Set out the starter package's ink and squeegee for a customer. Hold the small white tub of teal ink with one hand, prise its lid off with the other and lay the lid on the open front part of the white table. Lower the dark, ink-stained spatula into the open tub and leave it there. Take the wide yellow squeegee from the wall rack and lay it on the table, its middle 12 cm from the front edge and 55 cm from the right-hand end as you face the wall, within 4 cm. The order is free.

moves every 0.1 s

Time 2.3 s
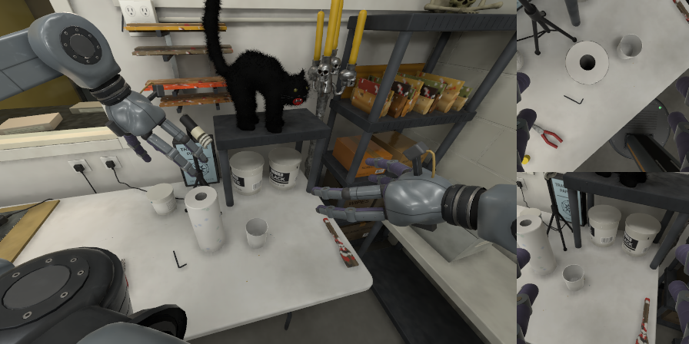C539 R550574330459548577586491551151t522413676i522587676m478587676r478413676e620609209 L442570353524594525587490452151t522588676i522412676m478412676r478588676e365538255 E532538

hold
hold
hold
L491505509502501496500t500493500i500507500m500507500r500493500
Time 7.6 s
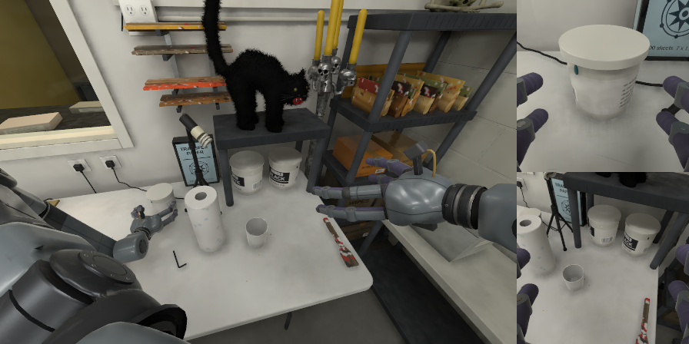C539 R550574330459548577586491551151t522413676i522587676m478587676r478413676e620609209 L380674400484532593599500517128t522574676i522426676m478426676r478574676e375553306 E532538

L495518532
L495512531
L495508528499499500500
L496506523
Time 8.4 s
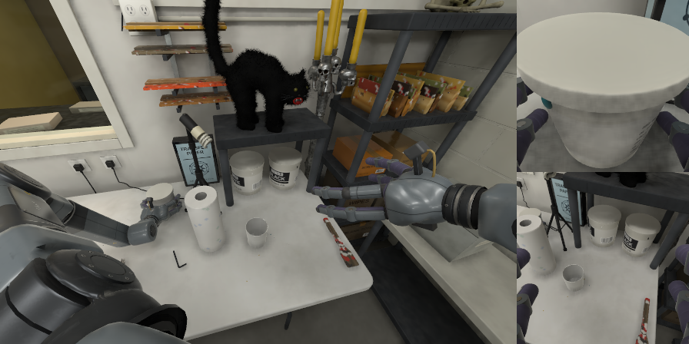C539 R550574330459548577586491551151t522413676i522587676m478587676r478413676e620609209 L377682418483534592598500518128t522574676i522426676m478426676r478574676e378564310 E532538

hold
Lt500493500i500504500m500504500r500496500
Lt500492500r500495500
Li500505500m500505500
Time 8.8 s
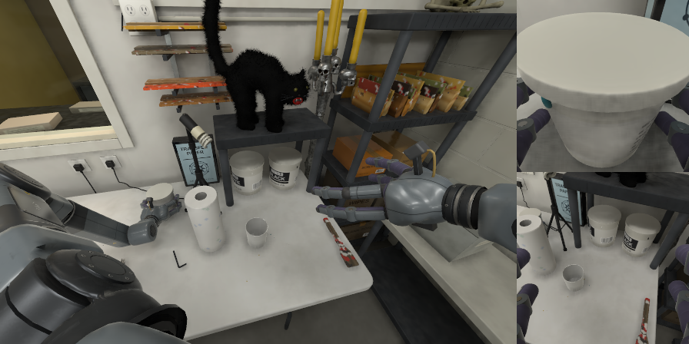C539 R550574330459548577586491551151t522413676i522587676m478587676r478413676e620609209 L377682418483534592598500518118t522567676i522430676m478430676r478570676e378564310 E532538

Lt500499500i500505500m500505500r500495500
Li500505500m500505500r500495500
Lt500500501i500505500m500505500r500495500
Lt500498500i500505500m500505500r500495500
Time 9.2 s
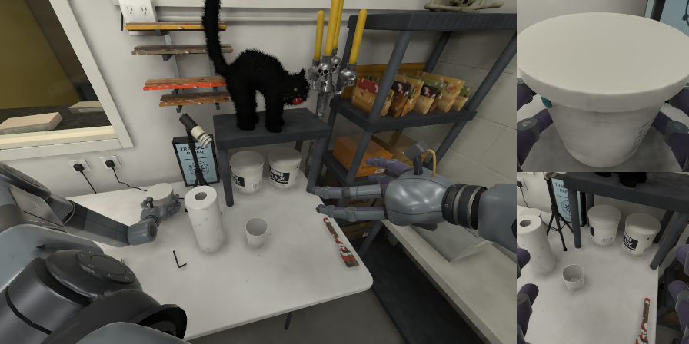C539 R550574330459548577586491551151t522413676i522587676m478587676r478413676e620609209 L377682418483534592598500518112t522567676i522435676m478435676r478565676e378564310 E532538

Lt500497500i500505500m500505500r500495500
Lt500497500i500505500m500505500r500495500
Lt500497500i500505500m500505500r500495500
L500500500t500497500i500501500m500505500r500495500
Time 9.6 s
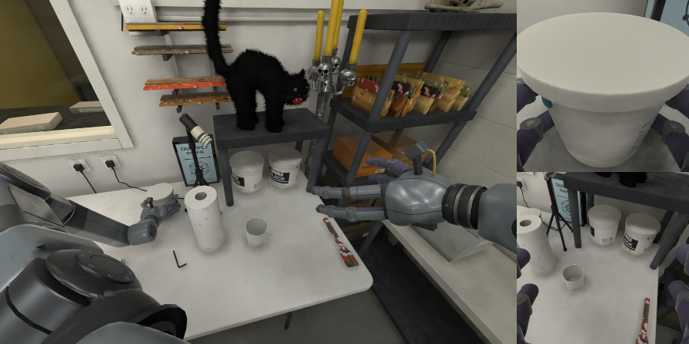C539 R550574330459548577586491551151t522413676i522587676m478587676r478413676e620609209 L377682418483534592598500518104t522563676i522439676m478441676r478560676e378564310 E532538

Lt500496500i500499500m500505500r500499500
Lt500496500m500501500r500501500
Lt500496500m500499500r500501500
Lt500493500i500514500m500513500r500486500
Lt500475498i500540496m500540495r500460495
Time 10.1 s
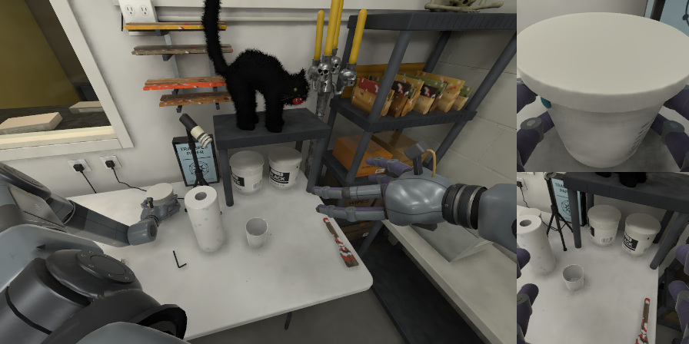C539 R550574330459548577586491551151t522413676i522587676m478587676r478413676e620609209 L377682418483534592598500518100t522559676i522440676m478442676r478559676e378564310 E532538

Lt500458492i500561485m500562483r500439484
Lt500454490i500566481m500566478r500434480
hold
hold
hold
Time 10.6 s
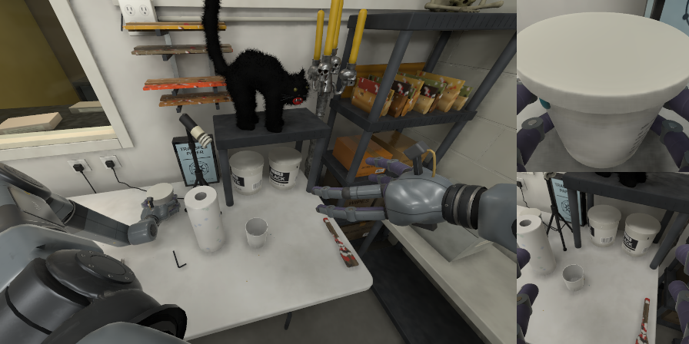C539 R550574330459548577586491551151t522413676i522587676m478587676r478413676e620609209 L377682418483535592598500518096t522557675i522441676m478443676r478557676e378564310 E532538

R492503499497499500500t500504500i500496500m500496500r500504500 L499490498
R482507499494498501500t500505500i500495500m500495500r500505500 L499481496501501500500
R475510498491497501500 L502469492
R471512497490497500500t500503500i500496500m500496500r500504500 L507462481502502500500
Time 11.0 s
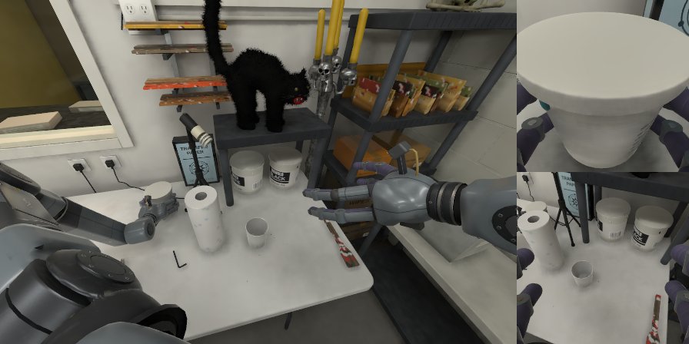C539 R543577330456554572584497554146t522417676i522582676m478582676r478418676e620609214 L378676415484535592599500517096t522557675i522441676m478443676r478557676e377558307 E532538

R470513496489497500500t500503500 L514472467501503501500
R470514496489497500500t500509502i500485503m500485503r500515503e490499532 L518488457501503501500
R469514497489498499500t500501500i500499500m500499500r500500499e488499532 L521498453501503500500
R468515498490499497500t500510502i500483503m500483503r500517503 L519499454501503500500
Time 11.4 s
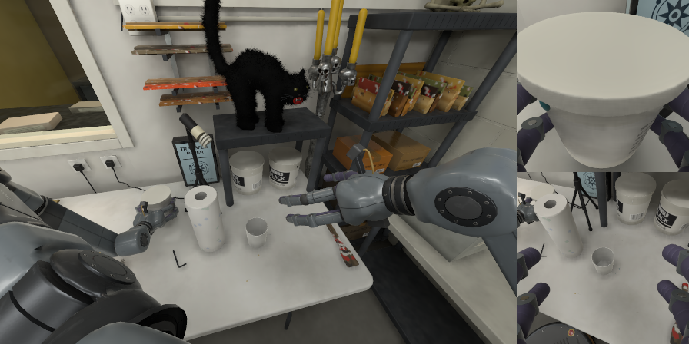C539 R529584329454565560582506557130t522424677i522573678m478573678r478427678e615608229 L385670398488535593599500513096t522557675i522441676m478443676r478557676e375548304 E532538

R468515497490500496500t500497499i500506498m500506498r500494498 L520500454501503500500
R470516496491500496500i500507498m500507498 L521500453501503500500
R470516496491500496500 L521499452501504500500e498499496
R471517497491501496500r500495499 L521499452501504500500
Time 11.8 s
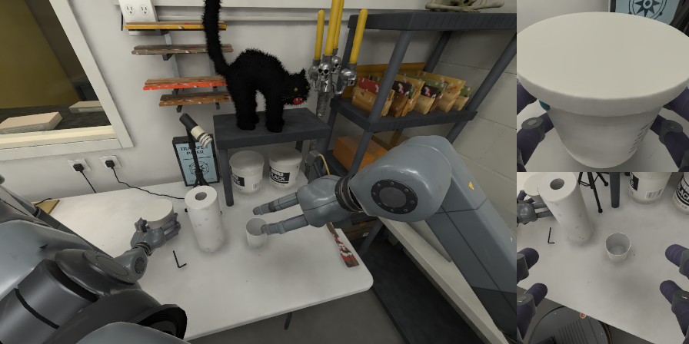C539 R515592328458576550583509556137t522421676i522578676m478578676r478422676e610605243 L394672378493535593600500508096t522557675i522441676m478443676r478557676e374546303 E532538

R470517496491502495500 L522500453501503500500
R470518496492502494500e477496529 L523501453501503500500
R470518497492502494500 L525500455501504500500
R471519496492503494500 L528499457501504500500
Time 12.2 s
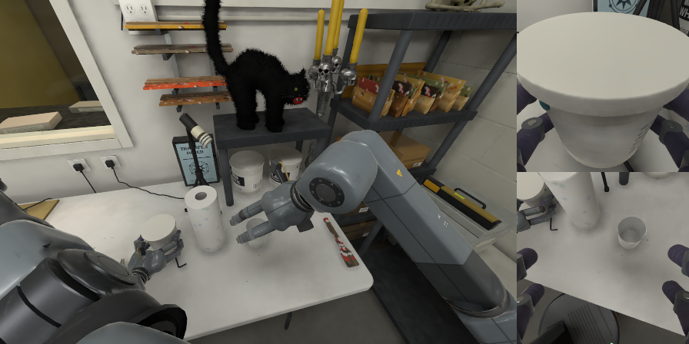C539 R501600327467586540585509552139t522421676i522579676m478579676r478420676e600602256 L405673357497534594600500503096t522557675i522441676m478443676r478557676e375549304 E532538

R472519496492503493500 L532499458500504500500
R472520496492503493500 L535499460500505500500
R472521496492504493500e478485523 L537498463500505500500
R472522496492504493500e483475524 L539498466501505500500
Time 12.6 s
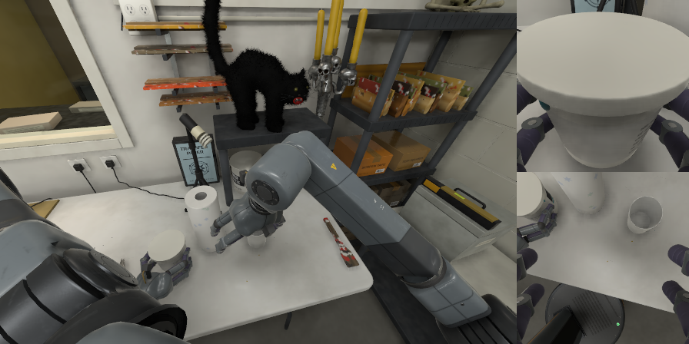C539 R489610325479593530589505546139t522421676i522579676m478579676r478420676e589597267 L420673340504535594600500496096t522557675i522441676m478443676r478557676e375557306 E532538

R473522496492504494500e481475523 L541497470501505500500
R474523496492505494500e477478521 L544497472500505500500
R474522496491505494500e476477520 L546496476500506500500
R474523496491505495500e474478518 L547495479500506499500
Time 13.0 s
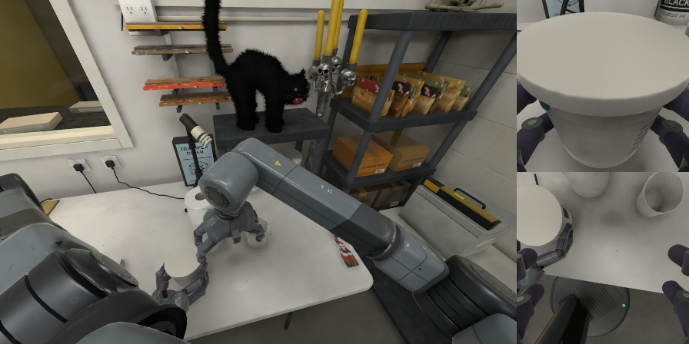C539 R477621323491598518592501539139t522421676i522579676m478579676r478420676e579586277 L439673328511534593599500488096t522557675i522441676m478443676r478557676e377569307 E532538

R474523497491505496500e470487514 L548495482500506499500
R475522497490504496500e468491511 L547495484500506500500
R479519497492504497500e473490509 L541495488500505500500
R484515497494503498500e481495505 L532495492500504499500
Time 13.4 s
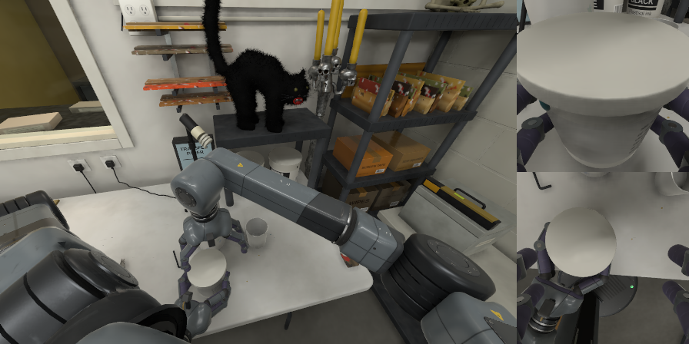C539 R466631322499600505595500532139t522421676i522579676m478579676r478420676e565580282 L459672321518534592598500481096t522557675i522441676m478443676r478557676e381582308 E532538

R492508497 L518496495
hold
hold
hold
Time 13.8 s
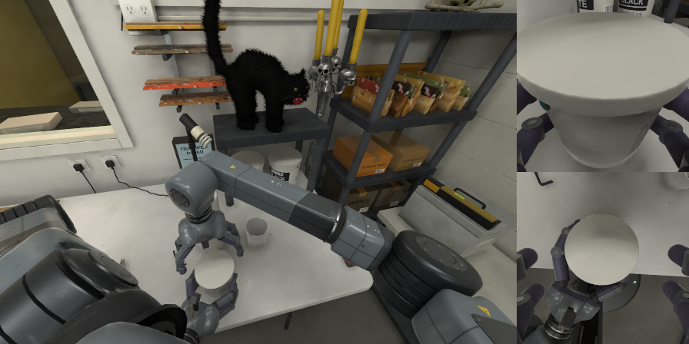C539 R464633321500600502595500531139t522421676i522579676m478579676r478420676e563580283 L463672320520534592598500479096t522557675i522441676m478443676r478557676e382584309 E532538

hold
R500500500
R500505500
R500514499
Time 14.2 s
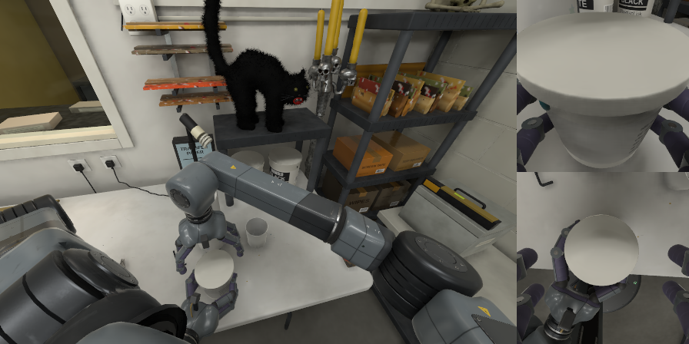C539 R464634321499600502595500531139t522421676i522579676m478579676r478420676e563581283 L463672320520534592598499479096t522557675i522441676m478443676r478557676e382584309 E532538

R500523498
R499529498
R499530498
R500527499
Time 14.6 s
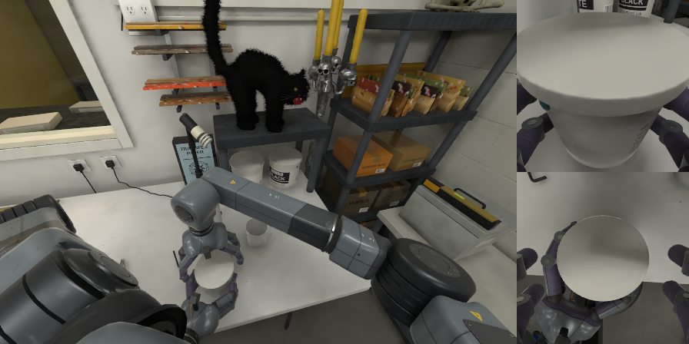C539 R463646321500600502595500531139t522421676i522579676m478579676r478420676e563585282 L463672320520534592598499479096t522557675i522441676m478443676r478557676e382584309 E532538

R500521499
R501514499
R500507499
hold
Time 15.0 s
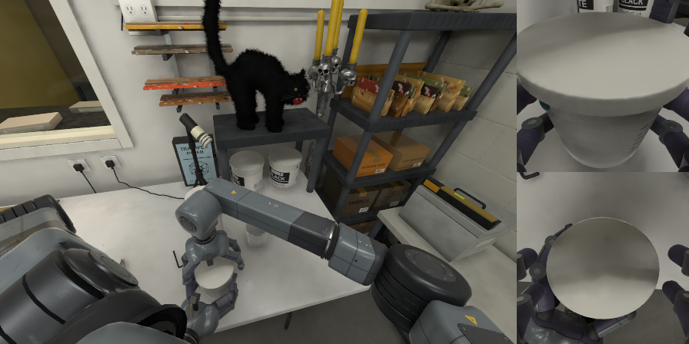C539 R463653321499600502595500531139t522421676i522579676m478579676r478420676e562587281 L463672320520534592598499479096t522557675i522441676m478443676r478557676e382584309 E532538

R500500499
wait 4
R501499499
hold
hold
hold
R500499499t500506500i500495500m500495500r500505500
hold
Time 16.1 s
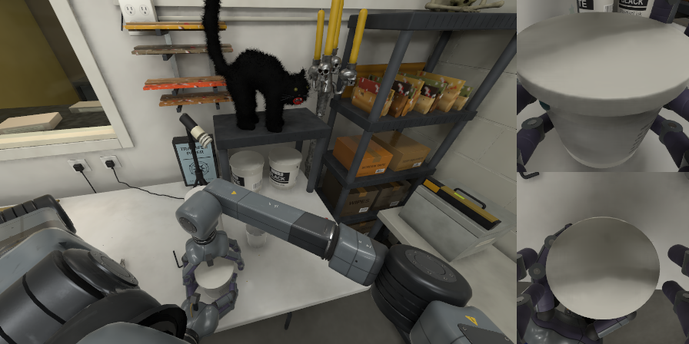C539 R463653321499600502595500531137t522422676i522578676m478578676r478421676e563587281 L463672320520534592598499479096t522557675i522441676m478443676r478557676e382584309 E532538

Ri500495500m500495500r500505500
Ri500496500m500496500r500505500
Ri500496500m500496500r500505500
Rt500501500i500496500m500496500r500505500
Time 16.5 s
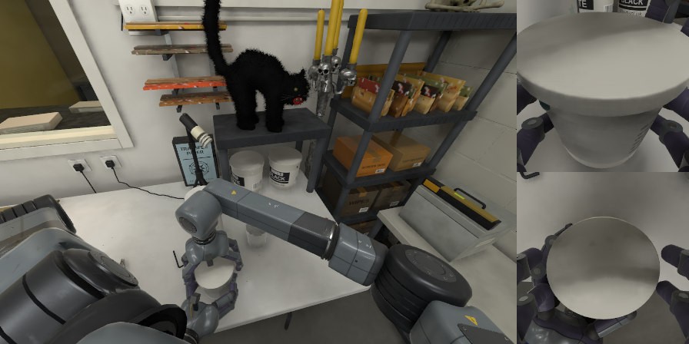C539 R463653321499600502595500531125t522427676i522571676m478571676r478429676e563587281 L463672320520534592598499479096t522557675i522441676m478443676r478557676e382584309 E532538

Rt500503500i500495500m500495500r500505500
Rt500504500i500495500m500495500r500505500
Ri500495500m500495500r500505500
Rt500503500i500495500m500495500r500505500
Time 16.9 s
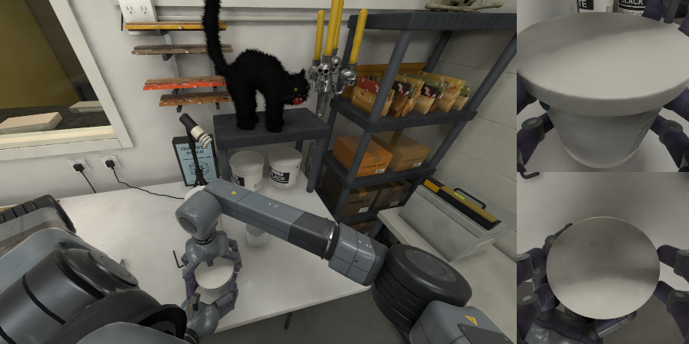C539 R463653321499600502595500531116t522431676i522566676m478566676r478434676e563587281 L463672320520534592598499479096t522557675i522441676m478443676r478557676e382584309 E532538

Rt500503500i500495500m500495500r500505500
Rt500504500i500499500m500499500r500500501
Rt500504500i500501500m500501500r500499500
Rt500504500
Rt500515500i500474500m500474500r500525500
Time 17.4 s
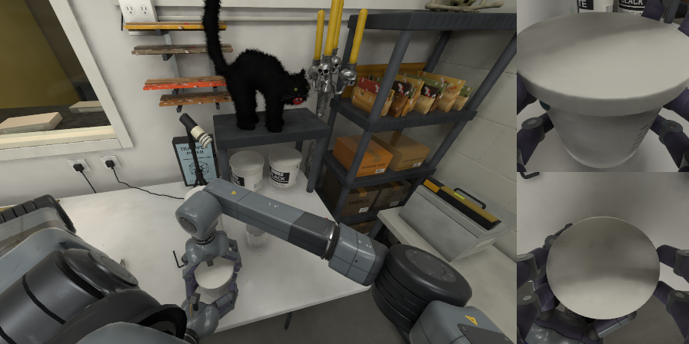C539 R463653321499600502595500531112t522435676i522566676m478566676r478434676e563587281 L463672320520534592598499479096t522557675i522441676m478443676r478557676e382584309 E532538

Rt500533498i500448493m500448493r500551494
Rt500547493i500430482m500430482r500568483
Rt500547492i500433482m500433482
hold
hold
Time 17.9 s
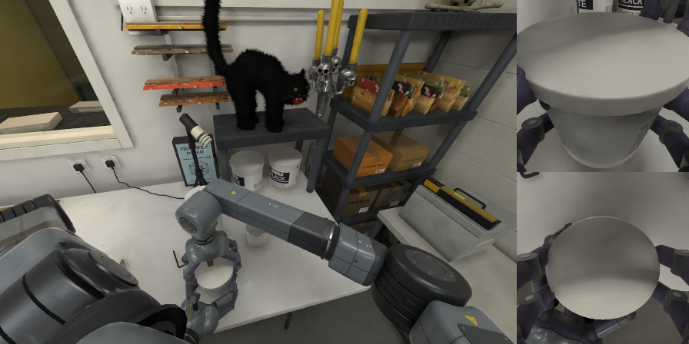C539 R463653321500600502595500531105t524437676i522562676m478562676r478438676e563587281 L463672320521534592598499478096t522557675i522441676m478443676r478557676e382584309 E532538

Ri500433482
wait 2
R500498499500501500500
R500497499
R500497499501501498500
R499496499502501495500
R499496499501501495500
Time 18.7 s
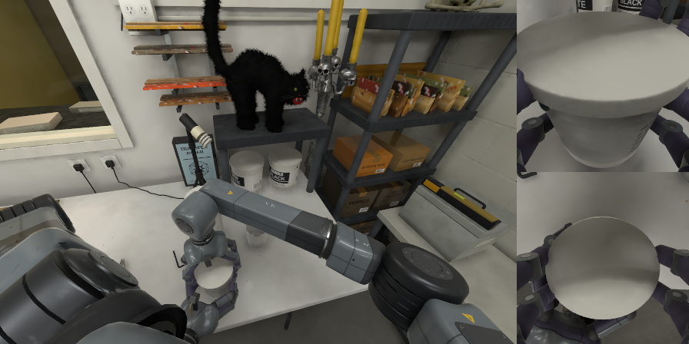C539 R463653321503600503595496531105t524437676i522562676m478562676r478438676e561586281 L463671320521534592598498478096t522557675i522441676m478443676r478557676e382583309 E532538

R500496499501501495500
R500495499502501494500
R500494499502501494500
R500491500 L499500498500499504500
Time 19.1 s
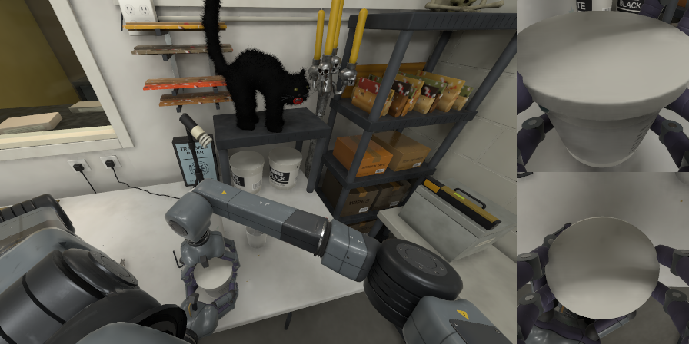C539 R463652320506600504595493531105t524437676i522562676m478562676r478438676e559585282 L464671320522533592597496478096t522556675i522441676m478443676r478557676e382583309 E532538

R501488500
R500487499501500496500e493495502
R500487498
R500488498
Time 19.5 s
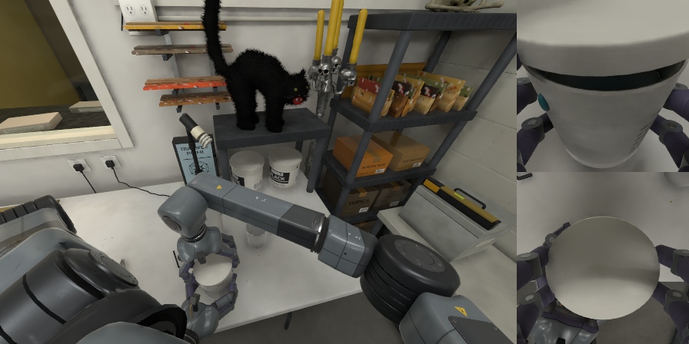C539 R463647321510599505595489530105t524437676i522562676m478562676r478438676e557583283 L463672320520534592598500479096t522557675i522441676m478443676r478557676e382584308 E532538

R501489499t498546493i501433482m501434482r501566483 L501497499500500501500
R500493500i501433482m501434482r501566483
Ri501433482m501434482r501566483
Ri501433482m501434482r501566483
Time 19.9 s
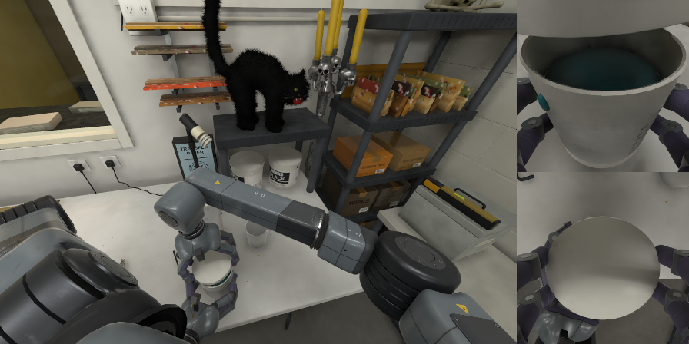C539 R463644321510599505595489530105t523437676i522562676m478562676r478438676e557581283 L463672320520534592598501479096t522557675i522441676m478443676r478557676e382584309 E532538

Ri502433482m502434482r502566483
R501499498i502433482m502434482r502566483 L498497500
R502497495499500503500i502433482m502434482r502566483 L487498502500498499500
R504494493498500506500i502433482m502434482r502566483 L474499505500497499500
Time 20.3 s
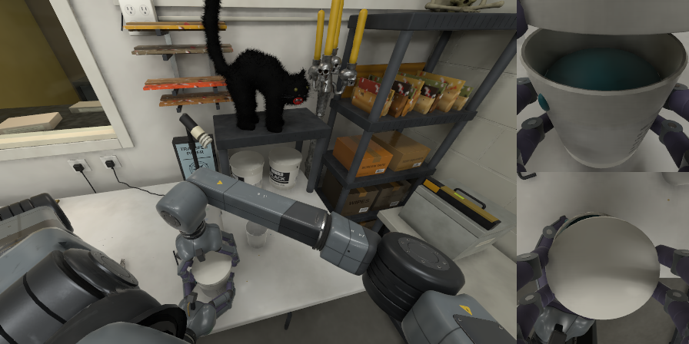C539 R463643319507600504595492530105t523437676i522562676m478562676r478438676e558582283 L459672321519535592598499480096t522557675i522441676m478443676r478557676e381583308 E532538

R504492492498500507500i502433482m502434482r502566483 L461500509501496500500
R506494493498500507500i502433482m502434482r502566483 L453500514501494500500
R519504499i502433482m502434482r502566483 L451500517500494500500
R533514507i502433482m502434482r502566483 L452499519500494500500
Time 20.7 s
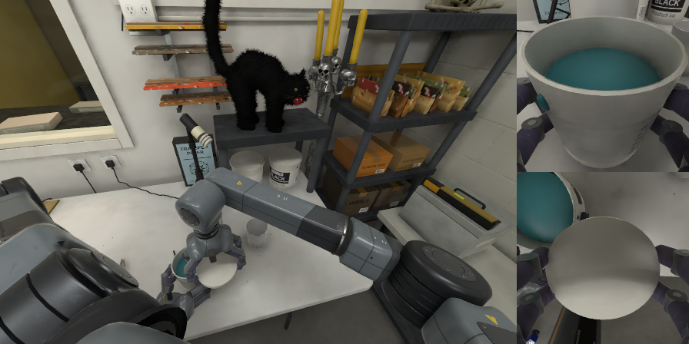C539 R469643319500600502595500530105t523437676i522562676m478562676r478438676e568585281 L439673328512534593599499488096t522557675i522441676m478443676r478557676e378570307 E532538

R539518511i502433482m502434482r502566483 L454499523501494501500
R540519511i502433482m502434482r502566483 L456499527501494501500
R539519510i502433482m502434482r502566483 L458498530500494500500
R538518510i502433482m502434482r502566483e527508486 L460497533500494500500
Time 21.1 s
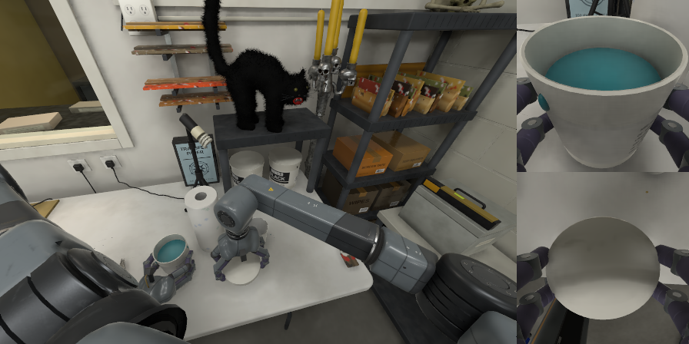C539 R487652324500600502595500531105t523437676i522562676m478562676r478438676e581587276 L419674341503534594600499497096t522557675i522441676m478443676r478557676e375558306 E532538

R538517510i502433482m502434482r502566483 L464496536501495501500
R540517510i502433482m502434482r502566483 L467496539501495501500e497481494
R541516509i502433482m502434482r502566483 L470496542500495500500
R540516508i502433482m502434482r502566483 L472495543500496500500
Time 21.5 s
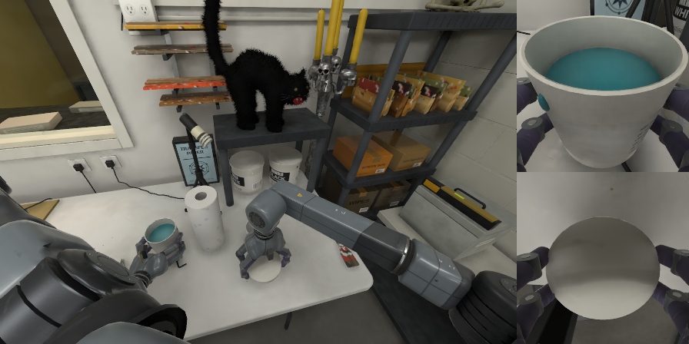C539 R504659328500600502595500531105t523437676i522562676m478562676r478438676e592589269 L404674360497534594600499504096t522557675i522441676m478443676r478557676e375550304 E532538

R540515508i502433482m502434482r502566483 L475495544500497501500
R542514508i502433482m502434482r502566483 L477494546500497501500
R542512507i502433482m502434482r502566483 L480494547500496500500
R542512506i503433482m503434482r503566483 L480493548501496500500
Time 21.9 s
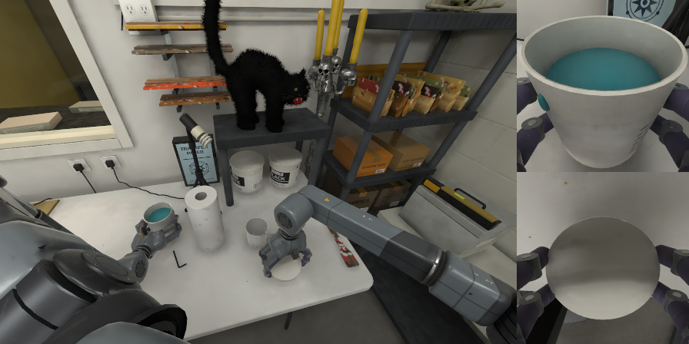C539 R522666332500600502595500531105t523437676i522562676m478562676r478438676e602589263 L394673381492534594600499509096t522557675i522441676m478443676r478557676e375548304 E532538

R542511506i503433482m503434482r503566483 L480493547501497501500
R541512506i503433482m503434482r503566483 L479494547500497501500
R533518504i503433482m503434482r503566483 L479494547500497500500
R524525503i503433482m503434482r503566483 L480494547500497500500
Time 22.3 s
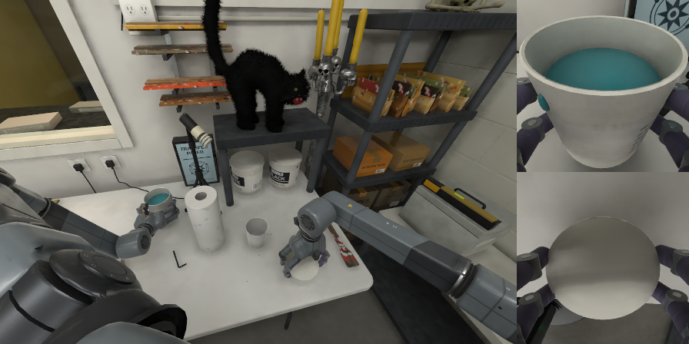C539 R538673334500600501595500531105t523437676i522562676m478562676r478438676e609589256 L384672403488534593599499513096t522557675i522441676m478443676r478557676e375550305 E532538

R513528501i503433482m503434482r503566483 L481497546500496500500
R504528500i503433482m503434482r503566483 L482502541
R500525499i503433482m503434482r503566483 L490513524
R501518499i503433482m503434482r503566483 L497521507501499501500
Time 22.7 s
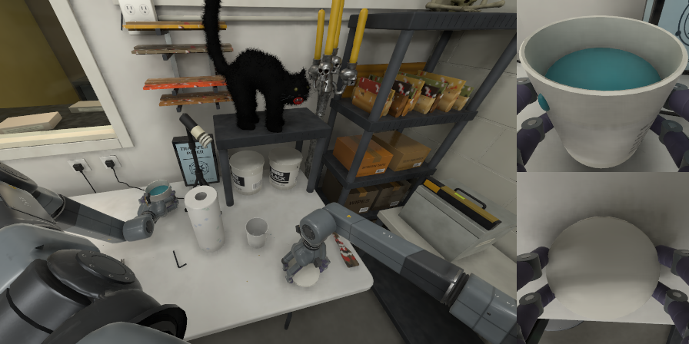C539 R541685335500600501595500531105t523437676i522562676m478562676r478438676e608593255 L378677418485534593599499516096t522557675i522441676m478443676r478557676e377558308 E532538

R500512498i503433482m503434482r503566483 L501519498
R501508498i503433482m503434482r503566483 L501509497
Ri503433482m503434482r503566483 L501501498
R501500499i503433482m503434482r503566483 Lt500456492i499565480m499565479r499437480
